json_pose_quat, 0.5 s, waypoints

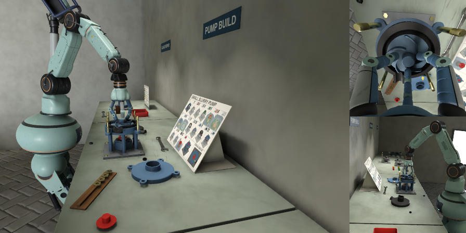R 336 -328 1015, 1 0 -100, 89 -46 1, 44, tips 0 -30 147, 25 15 146, -26 15 147. Base. Camera 293 -1405 1258, 27 94 -22, 96 -28 1
{"arm": {"position": [0.336, -0.328, 1.015], "rotation": [0.001, 0.854, 0.520, 0.005], "gripper": 0.044, "thumb": [0.000, -0.030, 0.147], "index": [0.025, 0.015, 0.146], "middle": [-0.026, 0.015, 0.147]}, "base": [0.000, 0.000, 0.000]}

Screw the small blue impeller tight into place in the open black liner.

{"arm": {"position": [0.336, -0.328, 1.014], "rotation": [0.001, 0.799, 0.602, 0.003], "gripper": 0.042, "thumb": [0.000, -0.027, 0.147], "index": [0.024, 0.014, 0.146], "middle": [-0.023, 0.014, 0.147]}}
